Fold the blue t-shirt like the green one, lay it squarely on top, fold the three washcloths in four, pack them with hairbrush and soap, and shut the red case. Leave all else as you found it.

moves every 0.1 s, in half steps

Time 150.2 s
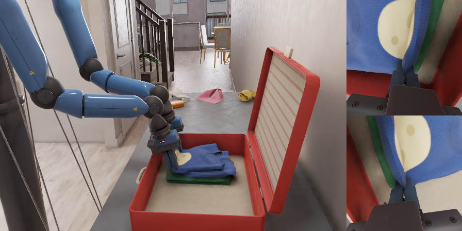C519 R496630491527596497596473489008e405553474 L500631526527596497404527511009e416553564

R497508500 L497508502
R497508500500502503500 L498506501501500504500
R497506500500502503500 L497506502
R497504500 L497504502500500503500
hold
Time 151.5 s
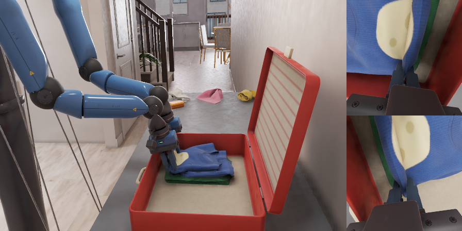C519 R493631491524597498596476489020e404554474 L497631527524597498404524512009e414554564

R484470502 L484468502
R490466500 L490466503
R496464498 L497466502
R499466498 L500466503
R500468497499500498500 L501466502499500498500
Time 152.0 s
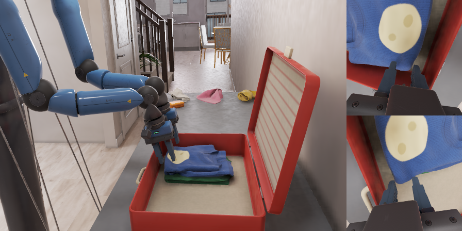C519 R491621491524597498596476489032e400555473 L495621528524597498404524512032e411555566

R500466497499500496500 L501466502499500496500
R500466497 L501466502
R500466497500500497500 L500466503500500497500
R500466497499500496500 L502466503499500496500
R502466496499500496500 L502466503499500496500
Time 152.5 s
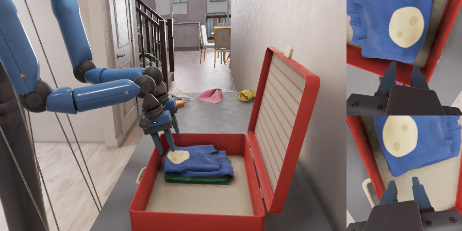C519 R491612490528596497595472489032e397555472 L495612529528596497405528512032e408555567

R504466495 L505466504
R504466495500500497500 L505466504500500497500
R505466496499500496500 L507466502499500496500
R505466496499500496500 L505466504499500496500
R506466495499500496500 L507466502499500496500
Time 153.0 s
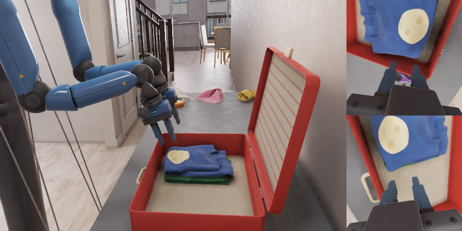C519 R492602489531595497594469489032e397555472 L497602529531595496406531511032e408555568

R505468494499500496500 L507466502499500496500
R505472496 L507472502500500497500
R503480498499500498500 L504482502
R503490498 L503490500
hold
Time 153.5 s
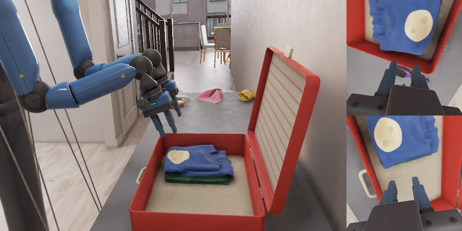C519 R493596488534594496594466489032e397555472 L498596530533594496406533511032e409555567

L500500500
hold
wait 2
R500500503
hold
hold
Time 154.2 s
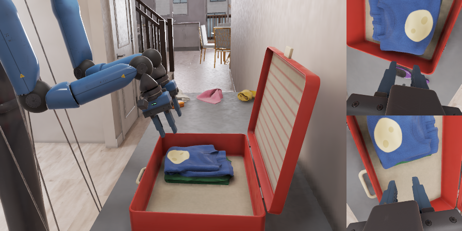C519 R493596488534594496594466489032e397555472 L498596530533594496406533512032e409555567

hold
B502501500
B508502500
B516502500
L506502501500500500500 B523502500
B528503500
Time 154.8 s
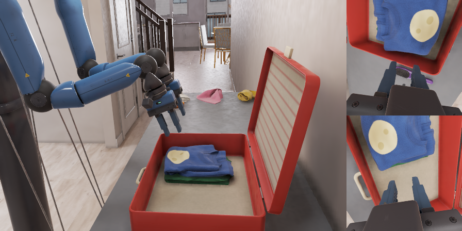C519 R499596488534594496593466489032e403555472 L504596530533594496407534512032e415555567

L506504498500500500500 B530504500
B528503500
B524503500
B518502500
B509501500
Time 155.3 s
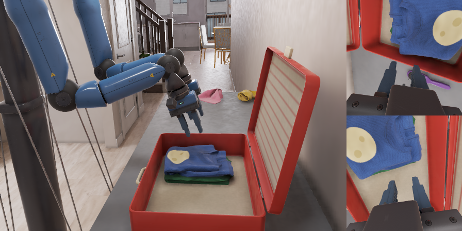C519 R515597488533594496594467489032e418555472 L520597530533594496406533512032e429555568

hold
hold
hold
hold
hold
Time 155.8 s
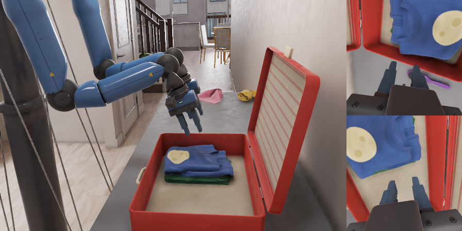C519 R514596488534594496593466489032e418555472 L519596530534594496407534512032e429555568

hold
R503504500 L503504500 B500500500
R497514500e500514500 L498514501e500514500
R496528501e500532500 L497528500e500532500
R497542500e500542500 L497542500e500542500
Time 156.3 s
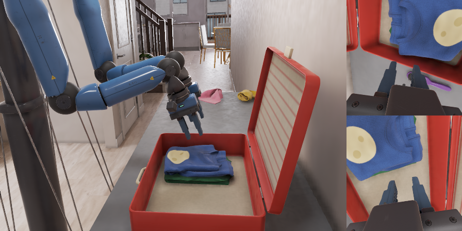C519 R514600488533594496594466489032e418559472 L519600530533594496407534512032e429559568

R502550499e500542500 L500550500e498542501
R502548499e500540500 L502548499e498540501
R501540502e500540500 L502540499e500540500
R500538500e500540500 L500538500e500540500
R500530500e500540500 L498530501e500540500
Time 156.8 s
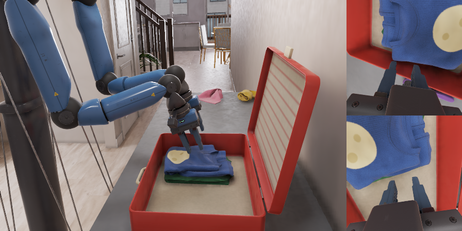C519 R515613488533594496594466489032e418570472 L520613530533594496407534512032e429570568

R497516500e503532500 L498516501e502532499
hold
R500500500
hold
hold
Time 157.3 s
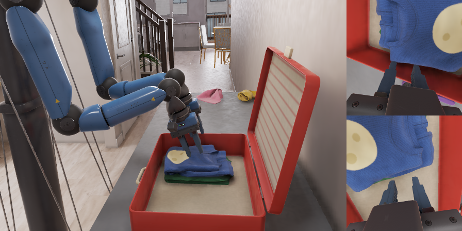C519 R514615488534594496594466489032e418574472 L519615530534594496407534511032e430574568

R501502502500500500497 L500502500
R508508504500500507497 L505508496500500507500
R518514507502500513500 L514514495502500513500
R530522510503500520500 L522524493503500520500
R537530513503500528500 L527530490503500528500
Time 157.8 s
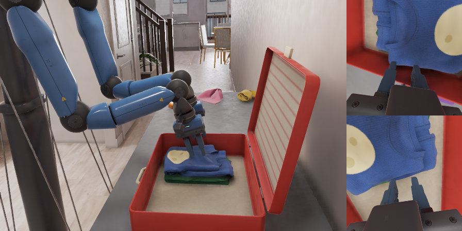C519 R518618489524597497596475489029e427572474 L522618529524597498404525512032e437572565

R541530515503500530500 L529530489503500530500
R538528514503500528500 L529528489503500528500
R528520511504502522500 L523522491501500522500
R519514509502502516500 L514514495502500516500
R508506504500500507500
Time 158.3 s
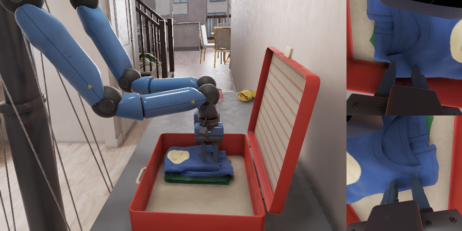C519 R527625493501600500599499488029e448562478 L529625526501600500401501512032e455564558

L500500500
hold
hold
hold
R501504502 L500504500
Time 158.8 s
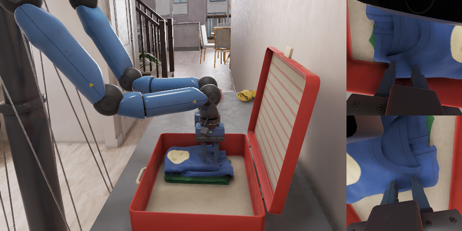C519 R527625493500600500599500488029e449562478 L529625526500600500401500512032e455564558

R501510502 L500508500
R500510500 L500510500498500501500
R499510498 L500508500
R500510500 L500510500
R500510500 L499510498
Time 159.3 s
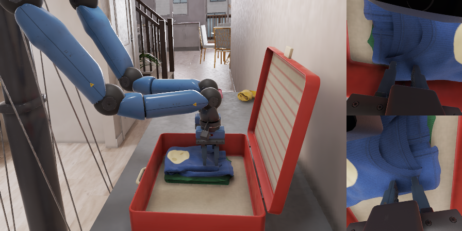C519 R528628493500600500599500488029e449562478 L529628526500600500401500512032e456564558

R500510500 L500510500
R500512500 L500510500
R500510500 L500510500500498500497
R498510501 L500510500500498500508
R498510501 L500510500
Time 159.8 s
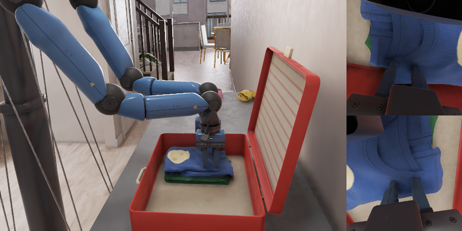C519 R528631493500600500599500488029e450561478 L529631526500600500401500511032e456563558

R500510500 L500510500
R500510500 L500508500
R499510498 L500508500
R500510500 L500510500
hold
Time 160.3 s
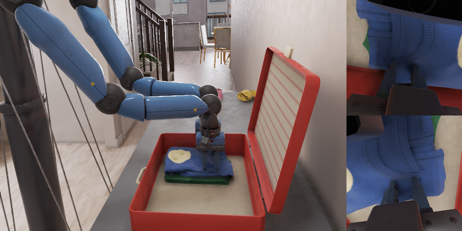C519 R528634493500600500599500488029e450561478 L529634526500600500401500511030e457563557

R499498498 L500498500
hold
hold
R500502500
hold
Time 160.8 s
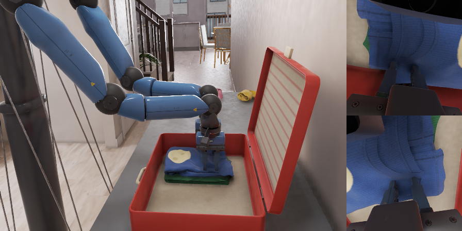C519 R528633493500600500599500488029e450561478 L529633526500600500401500511030e456563558

hold
hold
R500502500500500500492 L502500499500500500492
hold
hold
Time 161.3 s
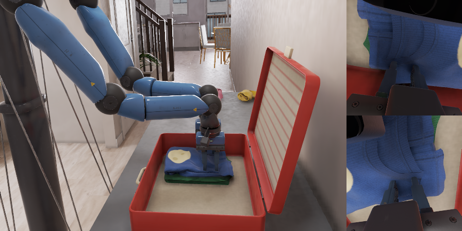C519 R528633493500600500599500488029e450561478 L529633526500600500401500511030e456563557

hold
hold
R500500500500500500492 L500502500500500500492
hold
R500502500500500500494 L500500500500500500494
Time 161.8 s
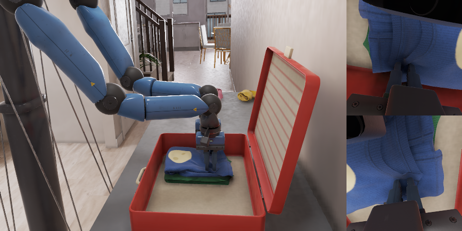C519 R528633493500600500599500488008e450561478 L529633526500600499401500511009e456563557

hold
R500500497500500500497 L497502500500500500497
hold
R500502500 L500502500
R500502500
R500500500500500500497 L500500500501500502497
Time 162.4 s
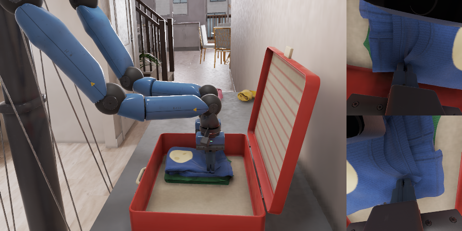C519 R527633493500600500599500488003e450561478 L529633526500600499401500511005e456563557

hold
hold
hold
hold
R502498499 L500498500
R502494499 L499494498500502500500
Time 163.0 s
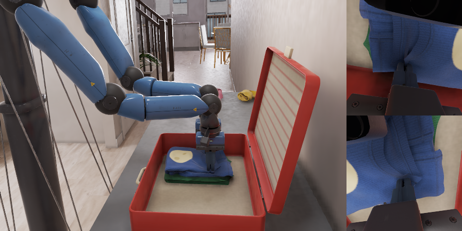C519 R528633493500600500599500488003e450561478 L529633526499600500401499511004e457563557

R500488497 L499490498
R500486497 L500486500
R500484497 L502482499
R500482497 L502484499
R500486497 L502488499
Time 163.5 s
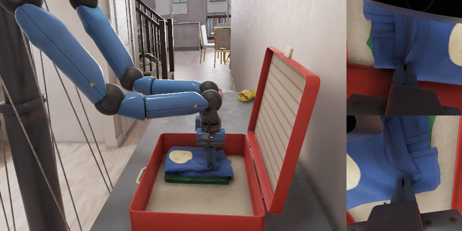C519 R528629492500600500599500488003e450561478 L529629526499600500401499512004e456563557

R502490499 L502490499
hold
L500498500
hold
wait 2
R503498498 L503496498500500497500
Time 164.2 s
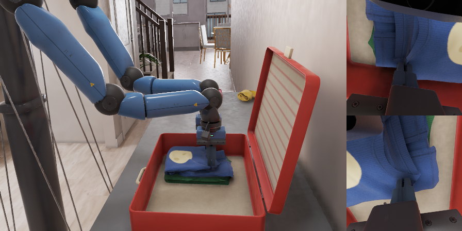C519 R528628492500600500599500488003e450561478 L530628526500600500401500512004e457563557

R506496495 L506494495
R508494491 L510494493
R510494490 L513494491
R513494491500498500500 L513496491
R513498491 L513498491
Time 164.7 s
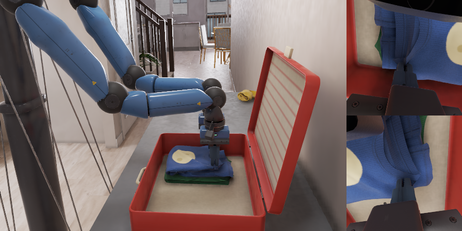C519 R531627490500600500599500489003e452560477 L533627524501600500401501512004e459561556

R511502492 L512502493
R510504493 L511506494
R509508496 L512508493
R509512496 L511512494
R506512495 L508512497
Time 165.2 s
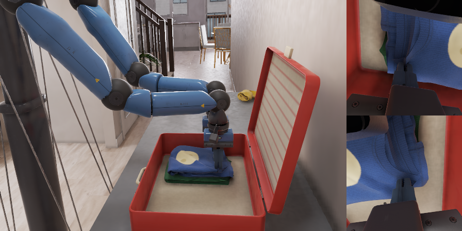C519 R534629488500600500599500489003e456557477 L536629522500600500401500512004e463558554

R505510496 L506508498
L502504499
hold
L500500500
hold
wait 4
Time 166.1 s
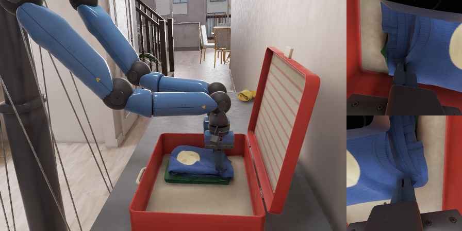C519 R534630488500600500599500489003e456557476 L537630522501600500401501512004e464557553

hold
hold
R500500500
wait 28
R500500500500500500531 L500500500500500500530
R502502499501502502500 L503502498
R506502498 L506504498
R507490500499500498500 L507492500
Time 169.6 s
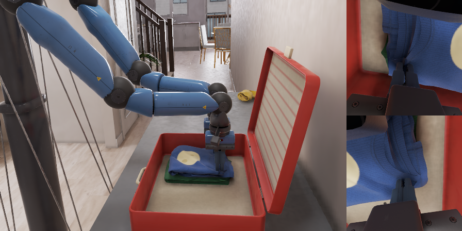C519 R535630488499600501599501488010e458556476 L537631521501600500401501512014e465557553

R504478499498500497500 L507478500500500497500
R502470499499500496500 L502470499499500496500
R497468500501500494500 L496468501498500494500
R494468499500500493500 L494466502500500493500
R494468499498500494500 L494468502501500494500
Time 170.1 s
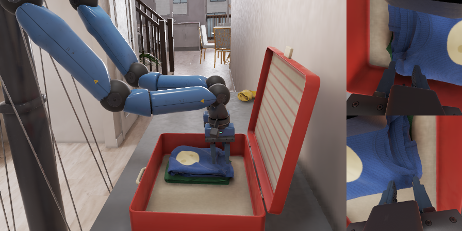C519 R535623487504600500599496488034e454559476 L538623522505600499401505512034e462559554

R494470499499500496500 L497470502499500496500
R494472499499500496500 L495474504499500496500
R494476499498500494500 L494476502500500493500
R494476499500500493500 L491476502500500493500
R490478500500500493500 L491476502500500493500
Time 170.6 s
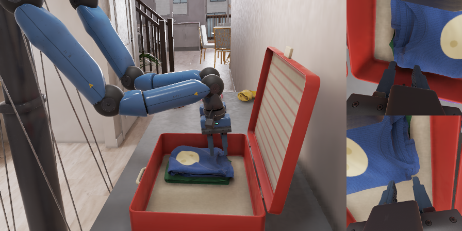C519 R534615487510599499599490488034e449562476 L536615522511599499401511512034e457563556

R487476499500500493500 L490476503500500493500
R487478499500500493500 L488478504500500493500
R487478499500500493500 L488478504498500494500
R484478499498500494500 L486480505498500494500
R483478500498500494500 L486480505500500493500
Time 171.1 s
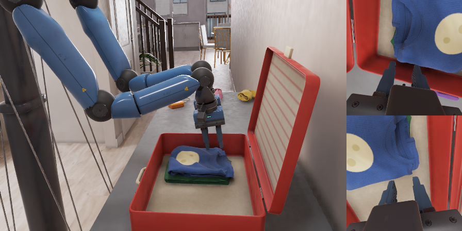C519 R530609487517599498598483488034e443566475 L533609523518598498402518512034e451566558

R482480499500500493500 L484480505500500493500
R479480498500500493500 L481478504500500493500
R476480498500500493500 L479480505500500493500
R477480499498500491500 L479482505500500493500
R477482499498500494500 L476482505500500493500
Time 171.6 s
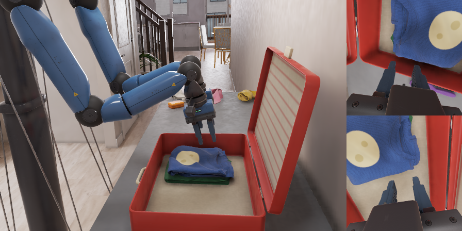C519 R524603487525597497596475488034e434569474 L528604525525597497404525512034e444569560

R474484499498500494500 L475482506500500493500
R473484500500500493500 L476484508498500494500
R470484500500500493500 L475484506498500494500
R469484498500500493500 L472484506500500493500
R469486498500500493500 L470486507500500493500
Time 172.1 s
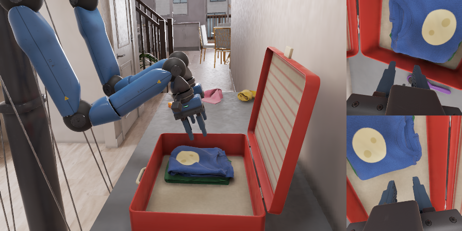C519 R516599486531595497594469489034e425572473 L521599526532595496406532511034e436572563

R469488498500500493500 L470488507500500493500
R469488498498500494500 L472488509500500493500
R474490499498500494500 L478490507498500494500
R481494501 L484494505499500496500
R490498500 L491498502
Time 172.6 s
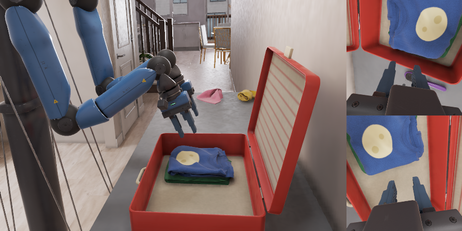C519 R509596486537593496592463489034e417574472 L514596528537593496408538511034e428574567

hold
R500500500 L500500500
hold
hold
B501503501
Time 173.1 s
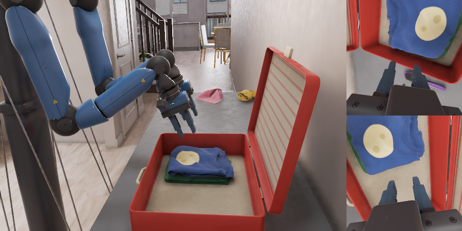C519 R508596486536593496592463489034e416574472 L513596528537593496408538511034e428574567

B502509503
B503515505
B504521506
B505527508
B506533510
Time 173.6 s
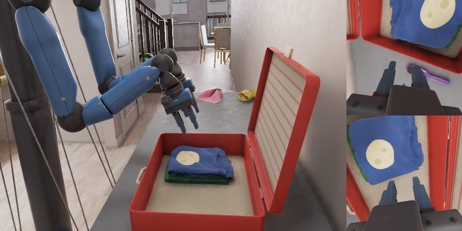C519 R512596497536593497593463491034e420574481 L516596539538593497408538509034e430574577

B507538512
B508543513
B509548514
B509552516
B510555517
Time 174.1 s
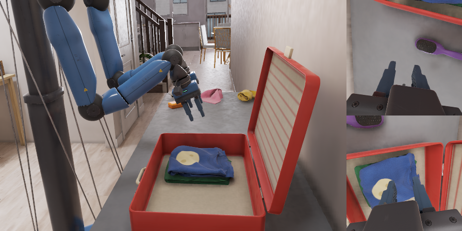C519 R520596528537593499593463496034e430574508 L522596571538593499407538505034e434574604

B511559518
B511562519
B511565520
B512567521
B512569522
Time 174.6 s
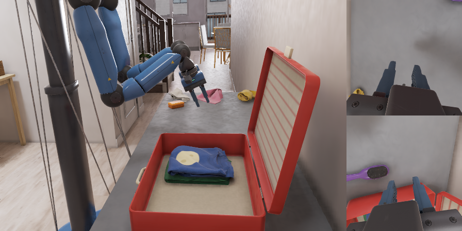C519 R529596573537593501593463503034e441574546 L528596615538593501407538497034e438574642

B512569521
B513570521
B513570522
B512569522
B512567521
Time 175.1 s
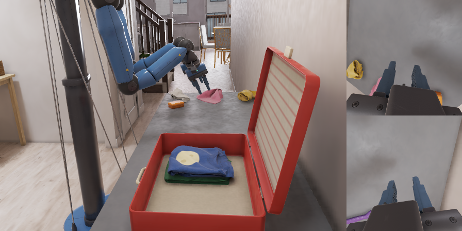C519 R536596623536593504592464511034e449574588 L531596666537593504408538490034e439574684

B512566520
B511564520
B511562519
B511558518
B510555517
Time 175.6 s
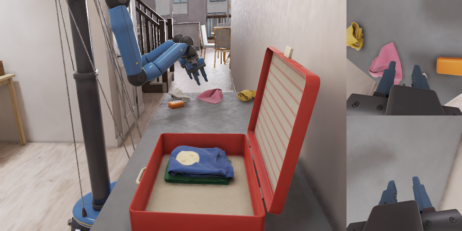C519 R537596669536593507591463518034e454574627 L529596711537593507409538483034e436574722

B509551515
B508546514
B508541513
B507536511
B506530509
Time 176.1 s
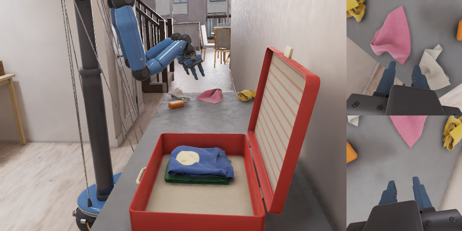C519 R536596701536593509590463523034e456574655 L526596742537593509410538478034e433574748

B505525508
B504519506
B502513504
B501507502
hold
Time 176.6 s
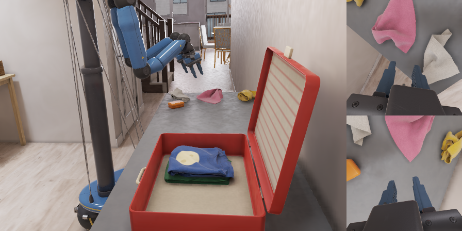C519 R536596714535593509590463524034e456574666 L524596755536593510411538476034e431574758

hold
hold
hold
hold
hold
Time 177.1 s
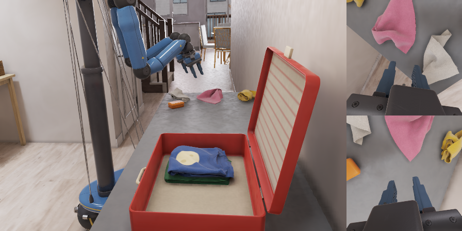C519 R536596713535593510590463524034e456574665 L525596754536593510411538476034e431574758

hold
hold
hold
R510514500500494503512 L505512506500504503512
R520530503498488507500 L511530514499510508500
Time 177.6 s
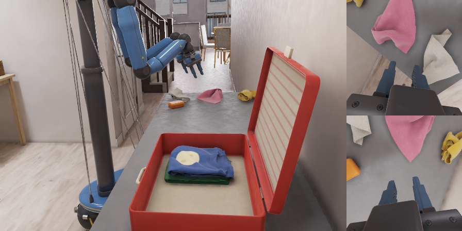C519 R536597713534593510590464526034e456574666 L525597754536593509410537477034e431574758

R529544506494484512500 L518546521498514514500
R539556509493480515500 L523556525497518517500
R544562510493476515500 L524560522497520517500
R543560511493476515500 L523560518497520517500
R541558512493476515500 L523558515497520517500
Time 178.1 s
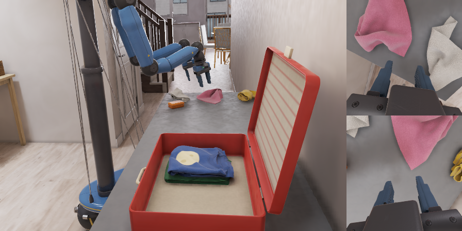C519 R547613716519598510586478545046e468571671 L531613760522598502403522493046e440572760

R541556512492476513500 L524556512499518516500
R540556518492476513500 L524556509501518514500
R541554519491476512500 L520554507501518514500
R533544515492480509500 L518544504499514513500
R523530511495486506500 L514530502500510510500
